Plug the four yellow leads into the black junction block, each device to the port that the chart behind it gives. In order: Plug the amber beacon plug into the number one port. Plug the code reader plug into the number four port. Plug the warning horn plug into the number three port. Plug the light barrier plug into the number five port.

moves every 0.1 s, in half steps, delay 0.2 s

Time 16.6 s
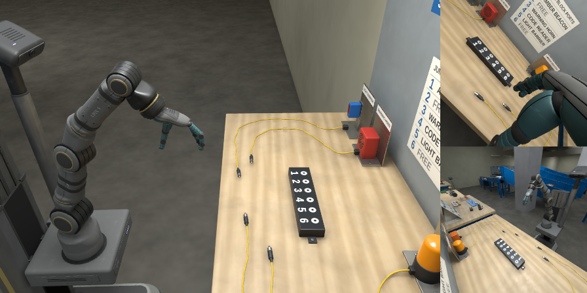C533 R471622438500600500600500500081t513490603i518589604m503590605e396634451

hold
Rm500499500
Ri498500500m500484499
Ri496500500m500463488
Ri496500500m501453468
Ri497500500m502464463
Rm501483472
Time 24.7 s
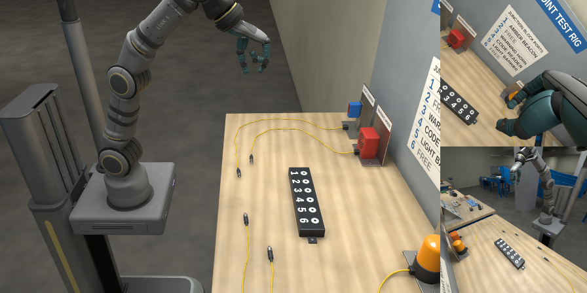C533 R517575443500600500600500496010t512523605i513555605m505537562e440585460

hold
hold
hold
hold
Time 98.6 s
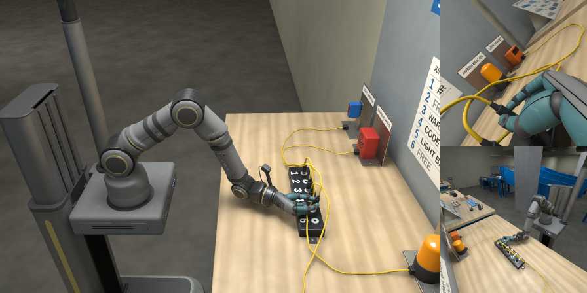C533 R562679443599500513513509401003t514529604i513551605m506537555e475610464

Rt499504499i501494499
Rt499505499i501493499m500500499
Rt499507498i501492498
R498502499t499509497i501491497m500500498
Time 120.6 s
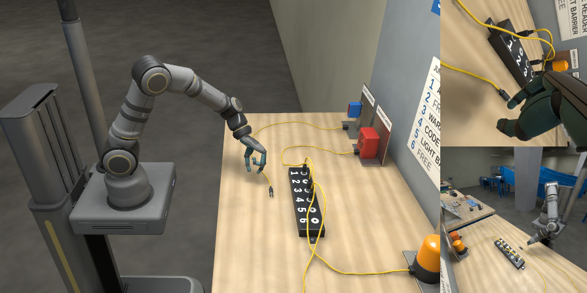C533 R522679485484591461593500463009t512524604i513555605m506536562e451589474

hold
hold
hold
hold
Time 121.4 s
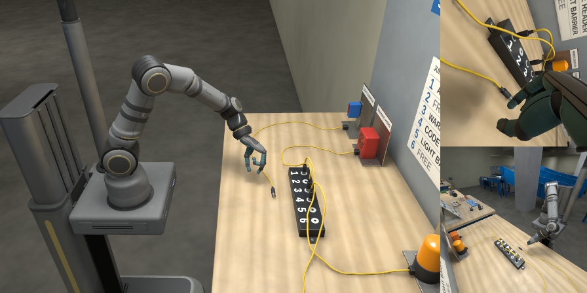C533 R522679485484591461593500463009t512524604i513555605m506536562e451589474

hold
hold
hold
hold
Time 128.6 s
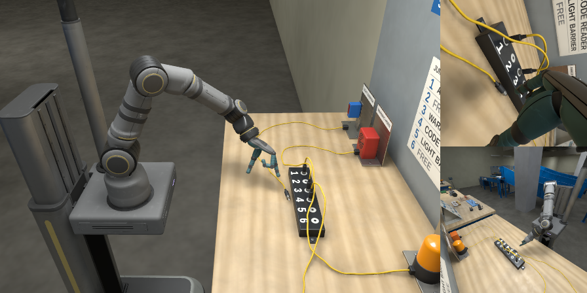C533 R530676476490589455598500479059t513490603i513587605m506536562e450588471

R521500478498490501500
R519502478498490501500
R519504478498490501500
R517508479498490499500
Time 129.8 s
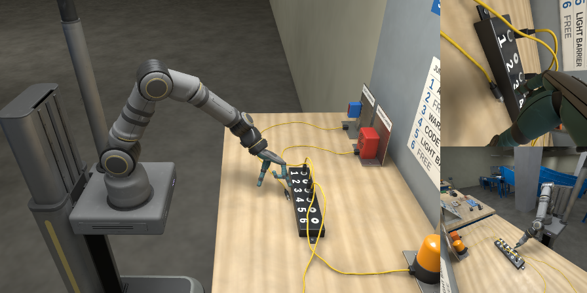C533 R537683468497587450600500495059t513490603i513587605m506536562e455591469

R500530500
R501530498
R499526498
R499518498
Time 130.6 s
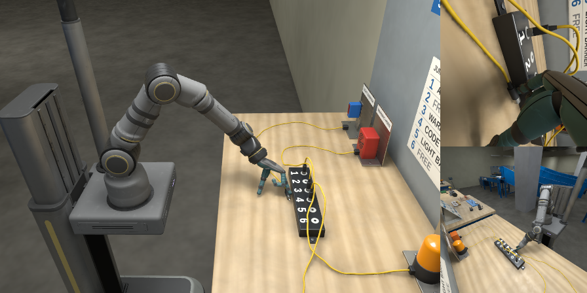C533 R537689468498587450600499495060t513490603i512589604m506536562e459593469

R498506499t500507501
Rt500511501
R495506497t500511501i501499501
Rt499509500
Rt500506500
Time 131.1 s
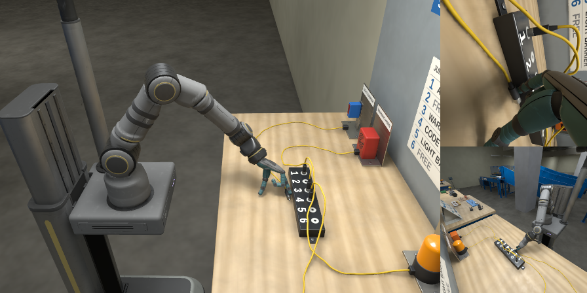C533 R537690468498587450600499495052t513499604i511590603m506536562e459593469

R498504499
R496504499t500502498
Rt500507499
R495504497t500512500
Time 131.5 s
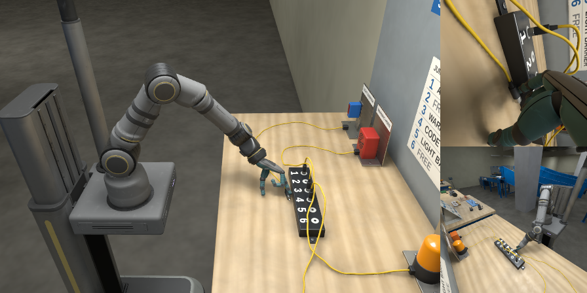C533 R536690468498587450600499495046t513505605i511591603m506536562e459593469

R495504497t500512500
R495504497t500511500
R495504497t500499500i502495502
R496504499t500501499i502491503m500500499
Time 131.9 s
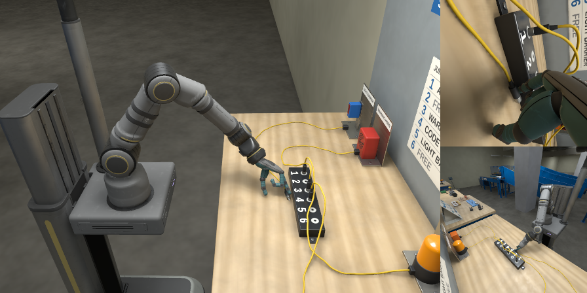C533 R536690468499587450600499495033t513518605i511592603m506536562e458593469

R494504500i502490503m500500497
R493506498
R493508498m500500497
Rt500503500i503493502m500500497
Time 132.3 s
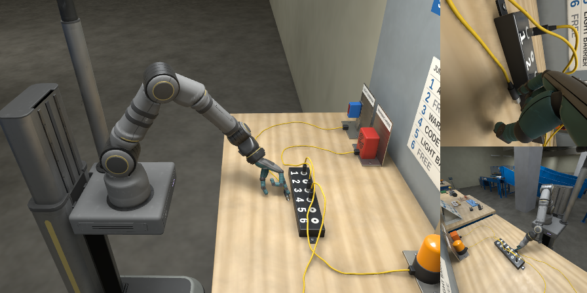C533 R535689469499587450600498495030t513519604i510586604m506537560e458593470

R495510497t500504500i503492503
Rt500505500i503491503m500500497
R495510497t500506499i503490503
Rt501505499i504489503m500500498
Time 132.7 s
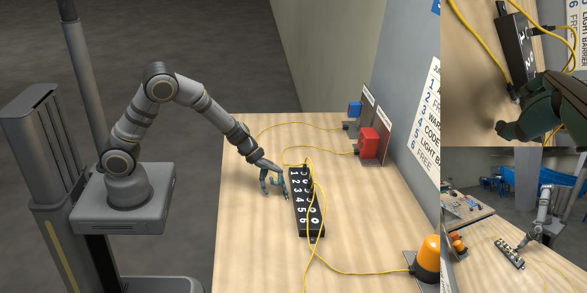C533 R535689469500587450600498495025t513522604i509584605m506537556e457592470

R497510497t501504499i504490502m500501498
Ri504490502
Rt500501500i503494501
Rt499497501i503498501
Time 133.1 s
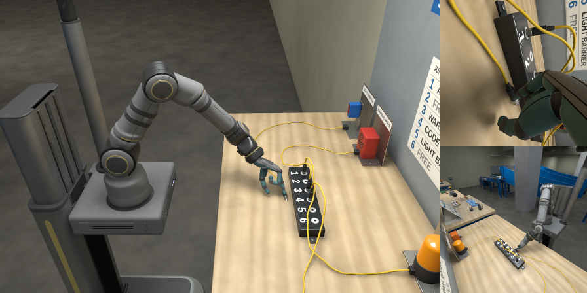C533 R535689469500586450600497495018t514527603i509578606m506537554e457592470

Rm500500501
Rm500500502
Rt500499500
hold
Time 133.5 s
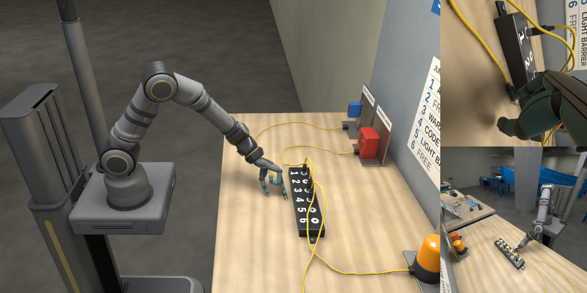C533 R535689469500586450600498495021t513525604i509580606m506537554e457592470

hold
Rm500499501
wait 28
R499504496t500497501i503497501
R499496496t499486503i503501500m500500502
R501492496t500472502i503507499m500500505
R503492497t500469499i503509498m500500505
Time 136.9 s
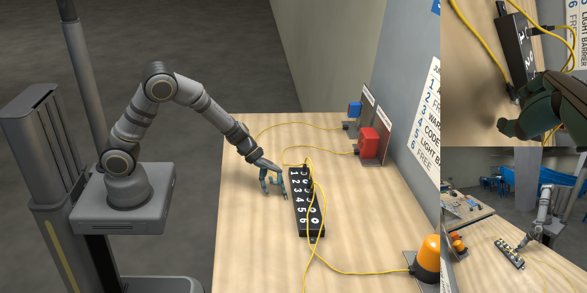C533 R535689469499587450600498495022t513523604i509580606m506537556e457592470

R510494499i502510497m500500504
R516496500i502507498
R514498498i500503499
hold
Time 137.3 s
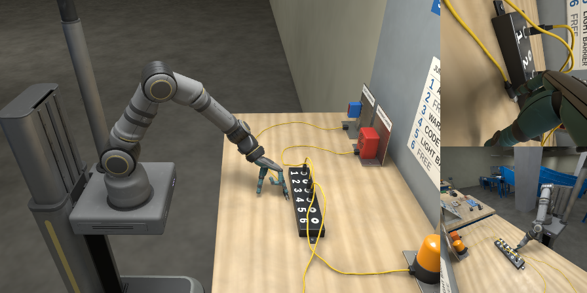C533 R535687469498587450600500495057t513492604i513587604m506536562e457592469

hold
Rt500499500
hold
hold
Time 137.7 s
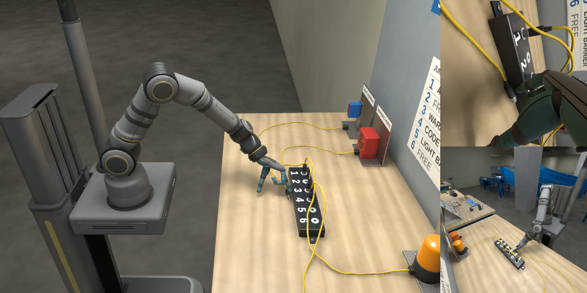C533 R537687468497587450600500495060t513490603i513589604m506536562e458592469

hold
hold
hold
hold
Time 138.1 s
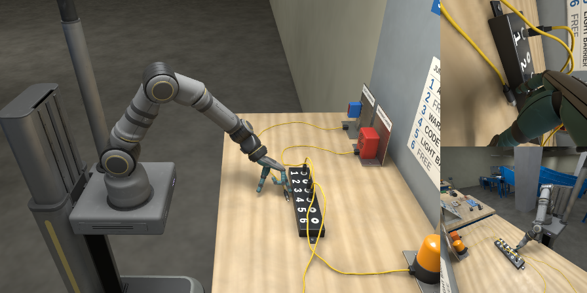C533 R537687468497587450600500495061t513489603i513589604m506536562e458592469

hold
hold
hold
hold
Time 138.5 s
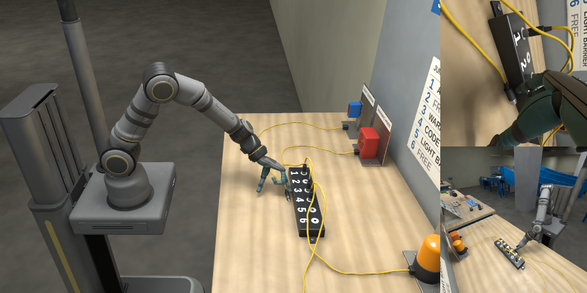C533 R537687468497587450600500495061t513489603i513589604m506536562e458592469

hold
hold
hold
hold
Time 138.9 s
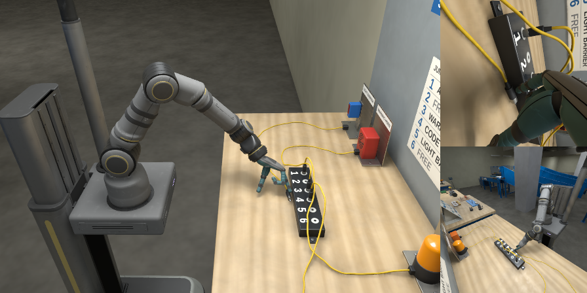C533 R537687468497587450600500495061t513489603i513589604m506536562e458592469

hold
hold
hold
hold
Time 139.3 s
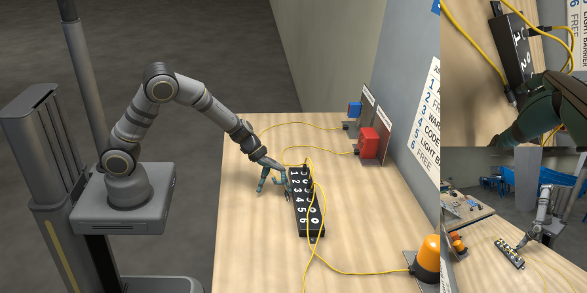C533 R537687468497587450600500495061t513489603i513589604m506536562e458592469

hold
hold
hold
hold
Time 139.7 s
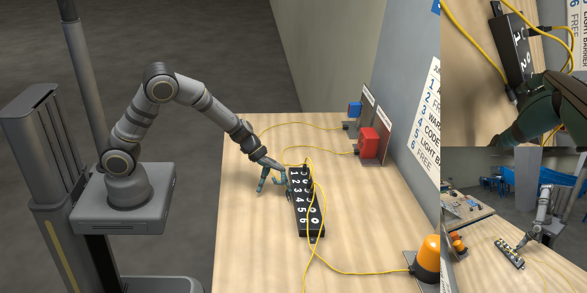C533 R537687468497587450600500495061t513489603i513589604m506536562e458592469

hold
hold
hold
hold
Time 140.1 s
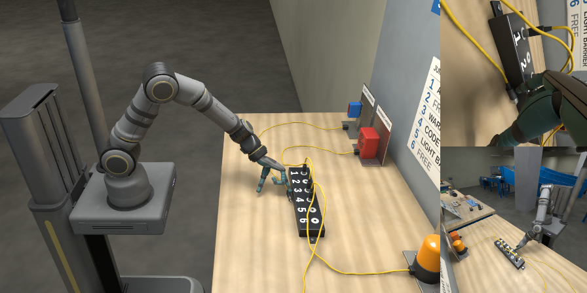C533 R537687468497587450600500495061t513489603i513589604m506536562e458592469

hold
hold
hold
hold
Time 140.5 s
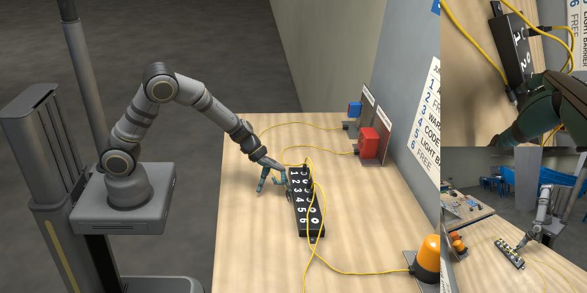C533 R537687468497587450600500495061t513489603i513589604m506536562e458592469

hold
hold
hold
hold
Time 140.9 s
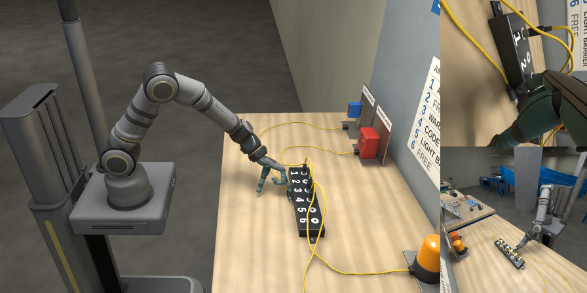C533 R537687468497587450600500495061t513489603i513589604m506536562e458592469

hold
R501502504
R503502510
R503508518
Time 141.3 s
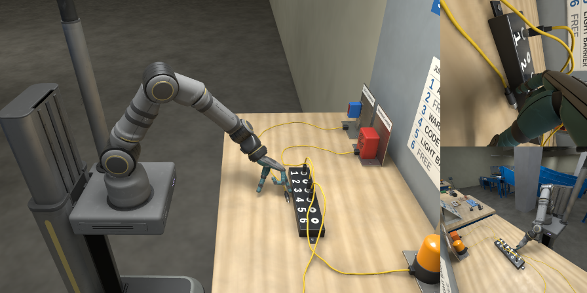C533 R537688469497587450600500495061t513489603i513589604m506536562e458593469

R501510520
R502516516
R500518506
R501514496
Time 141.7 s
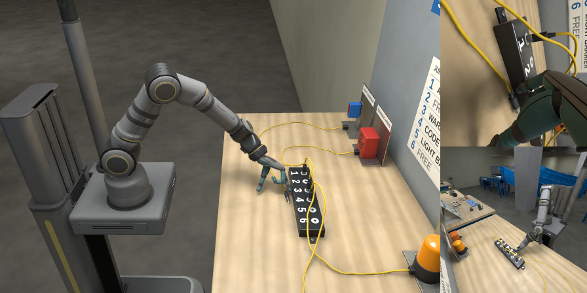C533 R537689472498587450600500495061t513489603i513589604m506536562e459594470

R499506490
R499502482
R498500478
R500500475
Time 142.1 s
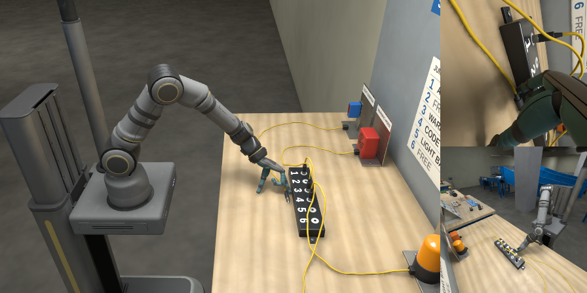C533 R537691471498587450600500495061t513489603i513589604m506536562e460594470

R500498477
R500498484
hold
hold
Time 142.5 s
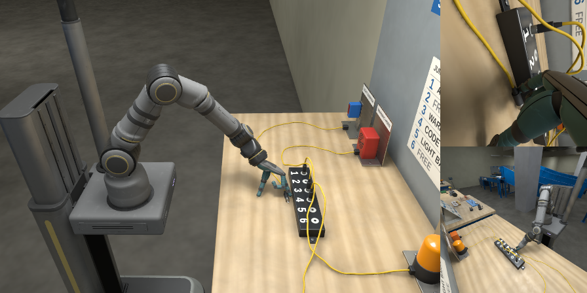C533 R537691467497587450600500495061t513489603i513589604m506536562e459594469

hold
Rt500504501i500497501
R498500499t500510502i500492502
Rt500513501i500489501
R498500499i500488501
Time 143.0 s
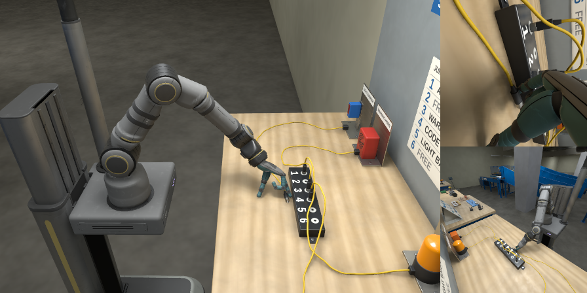C533 R537691467497587450600500495056t513493604i513586605m506536562e459594469

R498500499t500508500i500488500
R498500499i500488500
R498500499t501504499i500489500
R498500499t501508499i500489500
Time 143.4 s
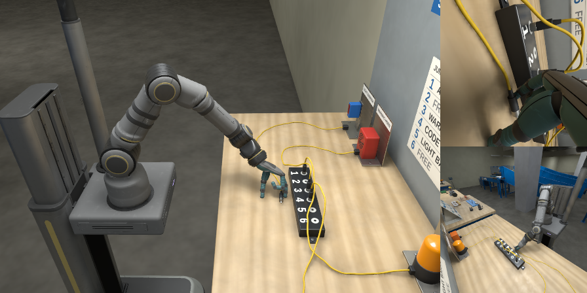C533 R536691467498587450600500495038t512504605i512572605m506536562e459593469

Rt501509500i501488500
R498502499t501510500i501494500
R498502499t501510500i501494500
Rt500510500i500495500
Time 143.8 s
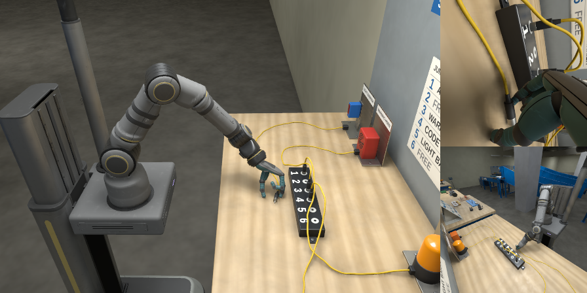C533 R536691467498587450600500495024t512512605i512561606m506536562e459593469

R498502499t501502499i501495499
R495502497t501509498i502486497m500500498
Rt502517496i503479494m500500497
Rt502519495i503480493
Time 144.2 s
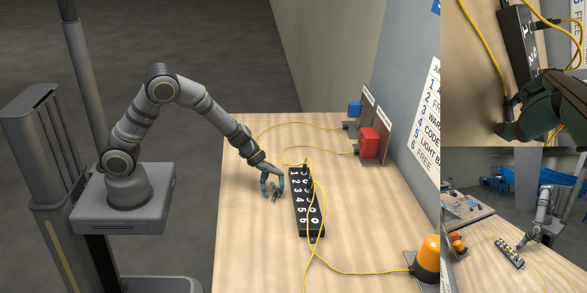C533 R535691467498587450600500495010t512521604i513552604m506536561e458593469

R498500499t502515495i502485494m500500497
R498500499t502508498i501493498m500500497
R498500499t501499500i499501501
R498500499i499502501m500500497
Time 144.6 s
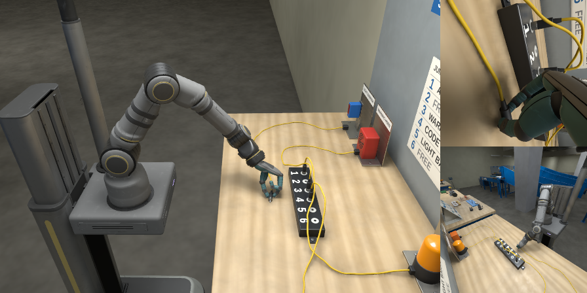C533 R535691467498587450600500495004t512525603i514547603m506537558e458593469

Rt501499500i500502501
Rt501501501i500500501m500500499
Ri500500501m500500502
Rt501501501i500501501
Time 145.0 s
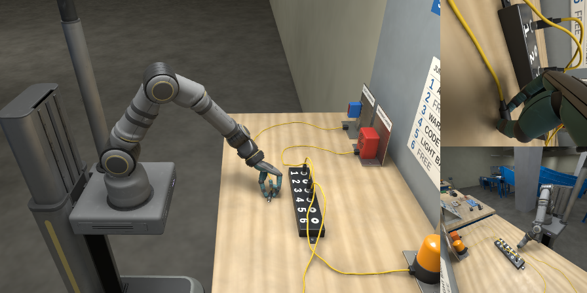C533 R534691467498587450600500495007t513523604i514548604m506537555e458593469

Rm499500503
R501502498500502500500i500501500m500500502
R501500498500510500500t500500499i500499500m500500499
R501498498500520500500t500499500i500500499
R502496499500530500500t500498500i500501500
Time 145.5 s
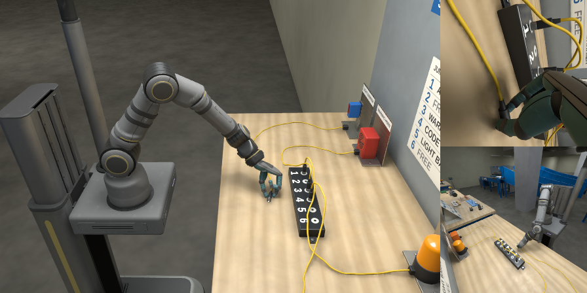C533 R534690467497587450600500494007t513523605i514548605m505536558e458593469

R500498500500534500500t500498500i500502500
R500502500500528500500t500497500i499503500
R500504500t500499500i499506500m500500502
Rt500501500
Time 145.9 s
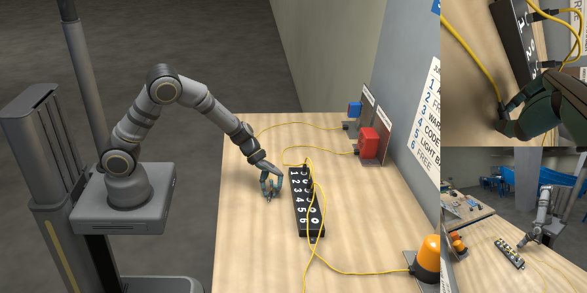C533 R534690467489587451597500478009t512521604i514549605m506537557e461595470

R500502500500502500500t501502500i500504501
Rt501503500i500503501m500500502
hold
Rt501502500
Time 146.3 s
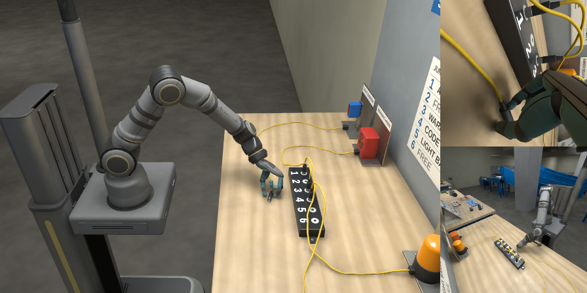C533 R534691467487587452596500473011t512521604i513554605m506537559e462595471

Rt501504500i500499500m499500503
Rt501506500i500496500
hold
Rt501505500i501495500
Rt501505500i501495500
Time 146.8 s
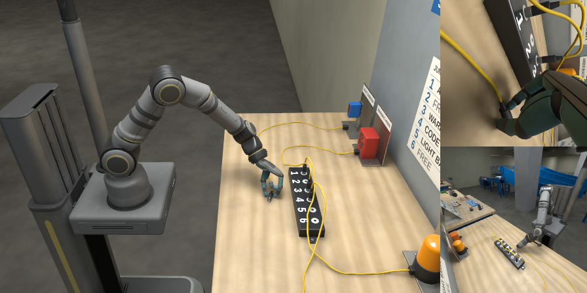C533 R534690467487587452596500473006t512526605i513552605m505536562e462595471

Rt501505500i501494500
Rt500503499i500496499
Rt501508497i502491496m500500498
Rt502514495i503485494m501500497
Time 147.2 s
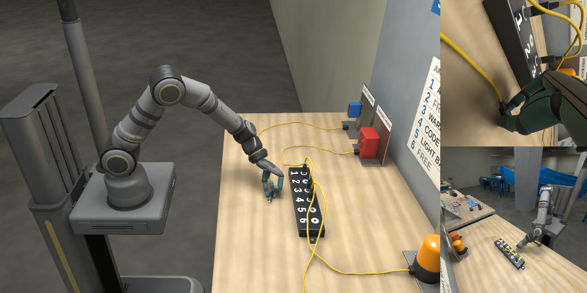C533 R534690467487587452596499473003t512528605i513551606m505536563e462595471

Rt502515495i503484494
Rm500500497
Rm500500497
hold
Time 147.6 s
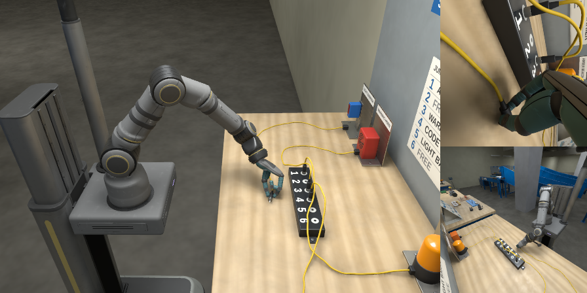C533 R534690467487587452596499473001t513530604i514550606m505537558e462595471

Rm500500497
hold
R499500498
R499494498m500500498
R499480498
R499462498502500499500t501512496i501487495m500500498
R499448496507504494500t501508497i501491497m500501498
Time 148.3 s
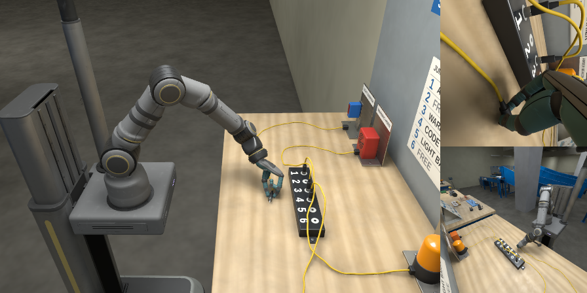C533 R534690467487587452596500473001t513529604i514550606m505537555e461595471

R498442494513510486500t501506498i501493498m500501499
R498444492521516478500
R498448492524520473500m500500501
R497454490527522470500
